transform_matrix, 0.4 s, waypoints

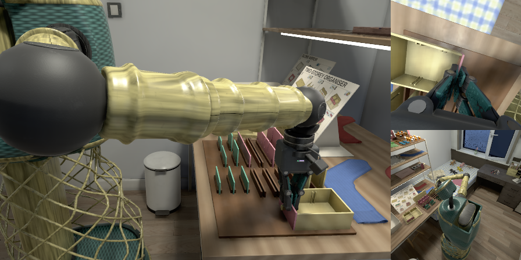R 624 -513 61, 0 0 -100, -99 13 0, 4. Base. Camera 299 -1028 460, 17 91 -37, 98 -18 1
matrix: -0.129 -0.992 0.001 0.624 -0.992 0.129 -0.004 -0.513 0.004 -0.002 -1.000 0.061; gripper: 0.004
base: 0.000 0.000 0.000

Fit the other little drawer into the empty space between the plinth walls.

matrix: -0.129 -0.992 0.002 0.625 -0.992 0.129 -0.004 -0.513 0.004 -0.002 -1.000 0.102; gripper: 0.000
